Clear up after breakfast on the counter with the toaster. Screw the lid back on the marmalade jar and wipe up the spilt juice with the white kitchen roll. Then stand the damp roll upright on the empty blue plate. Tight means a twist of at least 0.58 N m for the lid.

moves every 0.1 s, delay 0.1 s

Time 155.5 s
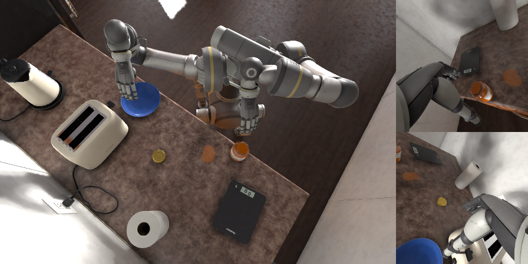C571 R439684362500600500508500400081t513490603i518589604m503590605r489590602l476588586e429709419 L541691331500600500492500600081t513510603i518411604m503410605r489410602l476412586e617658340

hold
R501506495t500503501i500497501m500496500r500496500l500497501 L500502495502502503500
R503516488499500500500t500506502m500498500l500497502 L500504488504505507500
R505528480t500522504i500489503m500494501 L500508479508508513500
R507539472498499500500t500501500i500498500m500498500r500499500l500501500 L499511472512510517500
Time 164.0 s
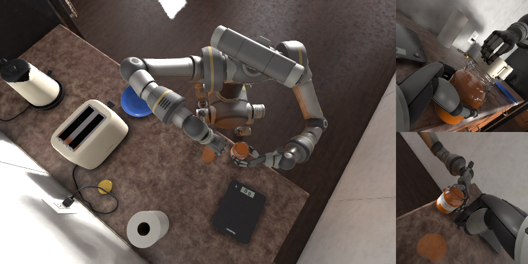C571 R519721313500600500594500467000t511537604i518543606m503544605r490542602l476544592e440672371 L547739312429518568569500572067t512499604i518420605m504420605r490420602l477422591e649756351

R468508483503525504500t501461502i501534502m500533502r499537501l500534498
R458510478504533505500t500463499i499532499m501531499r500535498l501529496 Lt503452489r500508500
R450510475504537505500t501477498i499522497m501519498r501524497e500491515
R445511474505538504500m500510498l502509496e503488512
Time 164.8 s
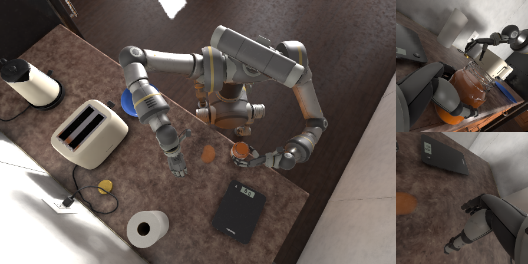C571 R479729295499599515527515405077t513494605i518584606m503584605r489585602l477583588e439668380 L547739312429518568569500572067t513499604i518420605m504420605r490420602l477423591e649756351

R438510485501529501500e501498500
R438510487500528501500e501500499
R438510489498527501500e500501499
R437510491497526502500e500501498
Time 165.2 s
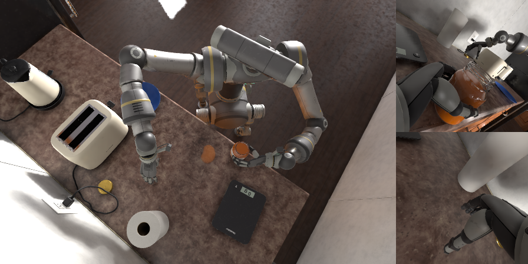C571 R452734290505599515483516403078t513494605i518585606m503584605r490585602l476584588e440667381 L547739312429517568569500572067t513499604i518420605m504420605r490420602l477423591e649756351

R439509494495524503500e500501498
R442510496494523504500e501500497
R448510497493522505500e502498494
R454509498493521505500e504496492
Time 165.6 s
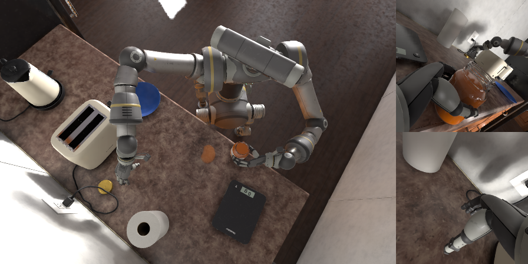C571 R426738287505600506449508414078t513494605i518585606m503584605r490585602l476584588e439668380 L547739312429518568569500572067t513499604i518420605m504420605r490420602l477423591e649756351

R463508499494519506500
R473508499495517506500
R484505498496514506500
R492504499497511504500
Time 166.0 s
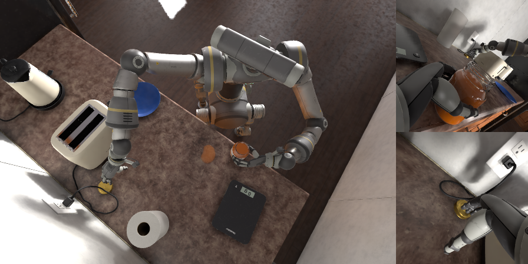C571 R411741286497600497428496431078t513494605i518585606m503584605r489585602l476584588e442666375 L547739312429517568569500572067t513499604i518420605m504420605r490420602l477423591e649756351

R497502498498506502500
R499501499
hold
hold
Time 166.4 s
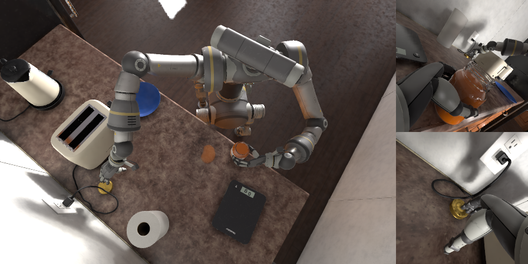C571 R410742285494600495423492437078t513494605i518585606m503584605r490585602l476584588e444665372 L547739312429518568569500572067t513499604i518420605m504420605r490420602l477423591e649756351

R498505498500501500500i500502499m500501500r500501500
R495511497t500499500i500501500
R494513497
R496509498500500501500
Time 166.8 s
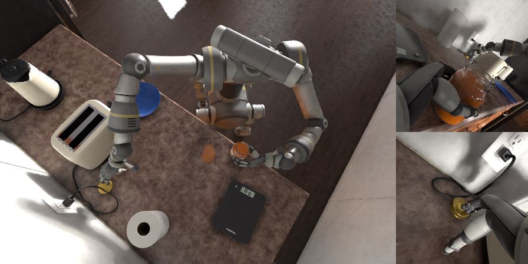C571 R408745285494600495422492437079t513494605i518584606m503585605r489586602l476584588e443666371 L547739312429517568569500572067t513499604i518420605m504420605r490420602l477423591e649756351

R499506499
R501504500e502499496
R503503500
R506503501
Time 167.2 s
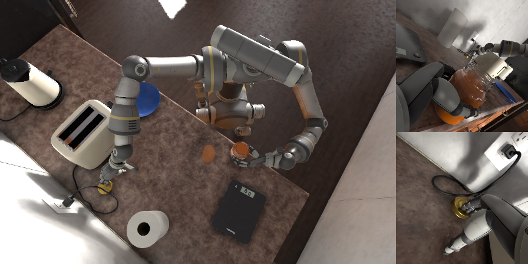C571 R408747284493600495423491437080t513493604i518585605m503586605r489586602l476584588e443667369 L547739312429518568569500572067t513499604i518420605m503420605r490420602l477423591e649756351

R514502502m501498500
R521502503
R527502504
R530502504m501497501e508490499
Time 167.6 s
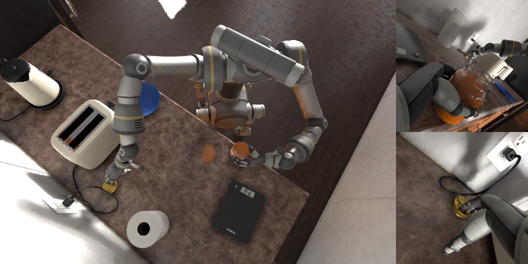C571 R415747285492600495423491437080t513493604i518586605m503587605r489586602l476584588e445665369 L547739312429517568569500572067t513499604i518420605m504420605r490420602l477423591e649756351

R530501504e508490499
R528501504i499499500m500496501e507492499
R522502503e505494499
R515501502m500496501
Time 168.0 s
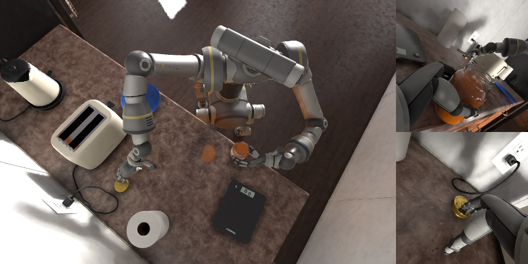C571 R427747287492600495423491437079t513493604i518585606m504586605r489586602l476584588e448661369 L547739312429517568569500572067t513499604i518420605m504420605r490420602l477423591e649756351

R508497500501499498500
R500492498501498498500
R490488491502496498500m500499500
R483489484503493497500m500502499
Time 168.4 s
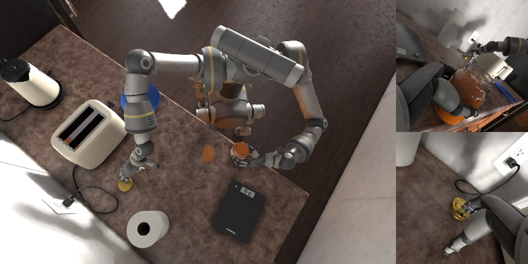C571 R429745286494600496424493436078t513493604i517585605m504582606r489586602l476584588e449659370 L547739312429517568569500572067t513499604i518420605m504420605r490420602l477423591e649756351

R480493481503492497500
R479496481503492497500
R484497486502494498500m500501500
R491499492501497499500
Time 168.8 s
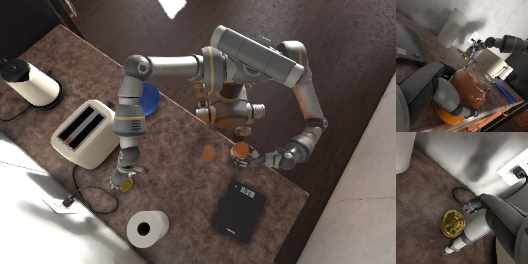C571 R420742279499600500431499427079t513493604i517585605m504584605r489586602l476584588e446664368 L547739312429518568569500572067t513499604i518420605m504420605r490420602l477423591e649756351

R497500497
R499501499
hold
R500500500
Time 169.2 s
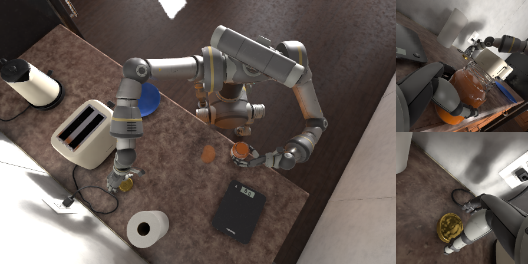C571 R419742277500600500432500426079t513493604i517585605m504585605r489586602l476584588e445667367 L547739312429518568569500572067t513499604i518420605m504420605r490420602l477423591e649756351

R500500500
R500505500
R500511499500499500500
R500513499
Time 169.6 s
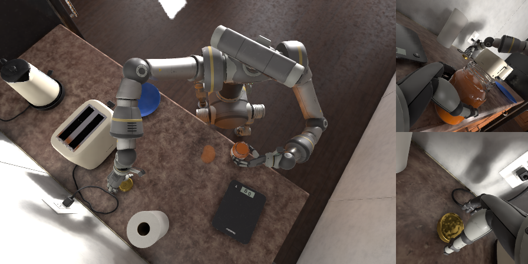C571 R419743277500600500432500426079t513493604i517585605m504585605r489586602l476584588e444667367 L547739312429517568569500572067t513499604i518420605m504420605r490420602l477423591e649756351

R500512499
R501510500e501502495
R501508500t500502500i501499500m500498500r500499500l500499501e502500496
R500506500t500505500i501495500m500495500r500496500l500496502e501501497
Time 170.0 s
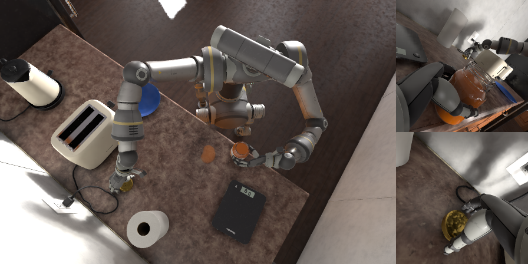C571 R419748277500600500433500426079t513493604i517585605m504585605r489586602l476584588e444669365 L547739312429517568569500572067t513499604i518420605m504420605r490420602l477423591e649756351

Rt500505500m500495500e500501499
Rt500504500i500496500m500495500r500496500
R500500500t500504500i500496500m500495500r500496500l500496502
Rt500505500i500496500m500495500r500496500l500496502
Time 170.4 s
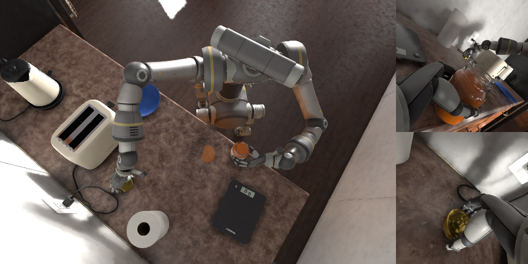C571 R419749277500600500433500426068t513499605i518579606m504579605r490581602l476580590e445669364 L547739312429518568569500572067t513499604i518420605m504420605r490420602l477423591e649756351

Ri500496500m500495500r500496500l500496502
Rt500504500i500496500m500495500r500496500l501495501 Lt501452489m500515499r501508501
Rt500499500i500496500m500495500r500496500l500495501
Rt500501500i500501500m499500500r500495500l500496500
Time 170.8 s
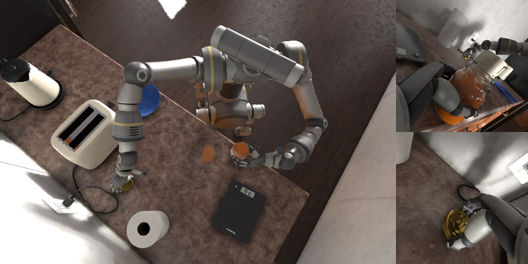C571 R419749277500600500433500426060t513502605i518575605m504574605r490576602l477574592e445669364 L547739312429517568569500572067t513499604i518420605m503420605r490420602l477423591e649756351

Rt501519499i499493500m500497499r500494500
Rt502538494i499483499m500493499
Rt503547487i499475497m500486498
R500498500i499474497
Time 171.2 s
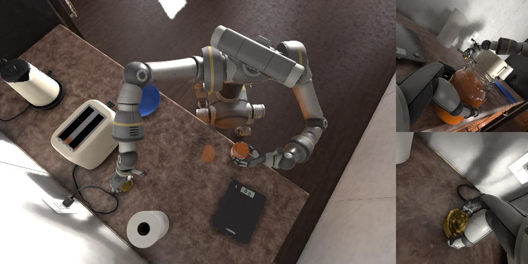C571 R419749277500600500433500426056t513506605i518575605m503575605r490570602l477571592e445669364 L547739312429518568569500572067t513499604i518420605m503420605r490420602l477423591e649756351

R500495500t503544486i499471495m501482497r500493499l500498500
R500491500
R500489500
R502489500
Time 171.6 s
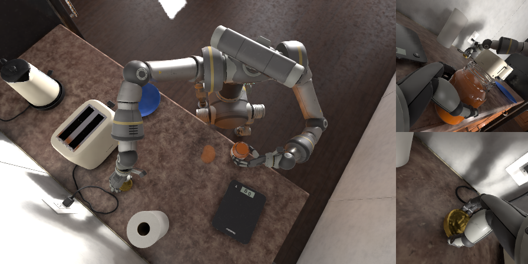C571 R419746277500600500433500426055t513507605i517574605m503575605r489569602l477569592e445669365 L547739312429518568569500572067t513499604i518420605m503420605r490420602l477423591e649756351

R503491501
R503495501
hold
hold
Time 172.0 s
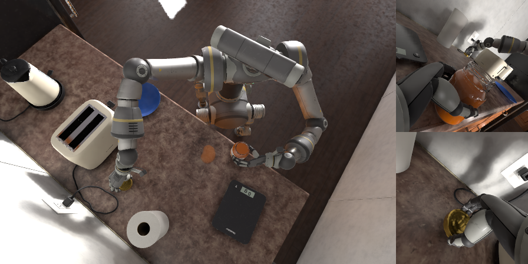C571 R420743277500600500433500426055t513507605i517574605m503574605r489568602l477569592e445667367 L547739312429518568569500572067t513499604i518420605m503420605r490420602l477423591e649756351

hold
R509495502500491499500
R520489504500482499500 L500500500500501500500
R532485508500474500500e490500525 L500500500
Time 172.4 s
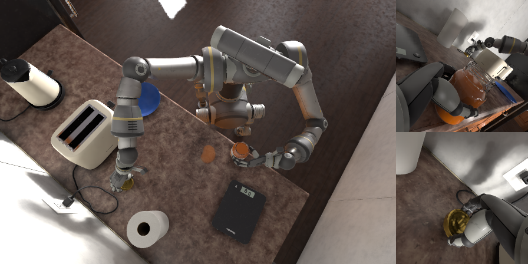C571 R423742278500600500440500420055t513507605i517574605m503574605r489568602l477569592e444667368 L547739312429518568569500572067t513499604i518420605m503420605r490420602l477423591e649756351

R543484511500469500500e489502528 L500500499500501500500t501452489i500528498r500507500l501502501
R550483513500468500500e488506527 L500500499500502500500
R552484513500469500500t502545485r501494500e489509522
R553486513500470500500e491510516
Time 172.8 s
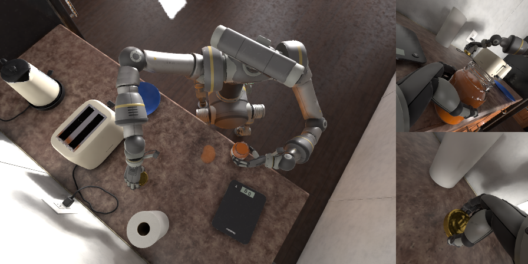C571 R442735283500600500480500402055t513507605i517574605m503574605r489568602l477569592e439668380 L547739312431518570571500571067t513499604i518420605m503420605r490420602l477423591e648756351

R554487514501471500500e492511511 L500500500501501500500
R554487515501472499500e493511507
R554488515500473499500e495509502 L500500499500501500500
R554489515500474499500 L500500499500501500500
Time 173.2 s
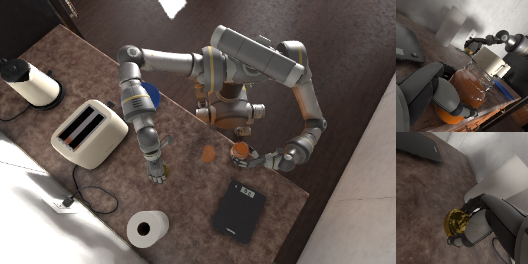C571 R465729289500600500523500403055t513507605i517574605m503574605r489568602l477569592e436672385 L547739312431518571572500570067t513499604i518420605m503420605r490420602l477422591e647756350

R554490515501474500500 L500500499500501500500
R554490515500473500500 L500500500500501500500
R554490516500473499500 L500500500500501500500
R554490516500472499500 L500500500501502500500
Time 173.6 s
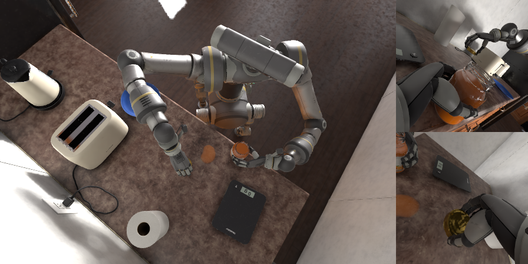C571 R489724296500600500559500419055t513507605i517574605m503574605r489568602l477569592e436674382 L547739312432518571573500569067t513499604i518420605m503420605r490420602l477422591e647756350

R554491516500471500500t501545485r501494499
R554492516501470500500 L500500499500501500500
R554492516501469499500 L500500499500501500500t502452489r500508501l499502501
R554493516500467499500
